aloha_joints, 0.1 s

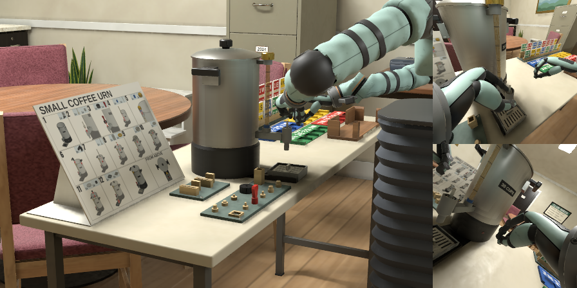R joints 23 45 -53 114 -4 -45 92, 452 -94 132, 38 38 -84, 86 18 47, 0, tips 11 37 105, 21 40 102, 2 41 103. L joints 40 60 -65 123 35 -35 106, 396 70 182, -10 -70 -71, -99 14 0, 13, tips 12 -21 105, 13 -57 106, 6 -37 62. Torso joints 310. Base. Camera -286 1744 548, 47 -85 -24, -88 -48 0
[0.703, 1.053, -1.133, 2.146, 0.614, -0.614, 1.850, 0.16, 0.012, -0.021, 0.105, 0.013, -0.057, 0.106, 0.006, -0.037, 0.062, 0.397, 0.782, -0.930, 1.993, -0.064, -0.778, 1.602, 0.00, 0.011, 0.037, 0.105, 0.021, 0.040, 0.102, 0.002, 0.041, 0.103, 0.310, 0.000, 0.000, 0.000]

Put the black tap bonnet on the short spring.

[0.703, 1.054, -1.134, 2.146, 0.615, -0.613, 1.849, 0.20, 0.012, -0.018, 0.106, 0.013, -0.062, 0.107, 0.005, -0.037, 0.066, 0.396, 0.782, -0.930, 1.994, -0.064, -0.779, 1.602, 0.00, 0.011, 0.036, 0.104, 0.021, 0.039, 0.101, 0.003, 0.041, 0.103, 0.310, 0.000, 0.000, 0.000]
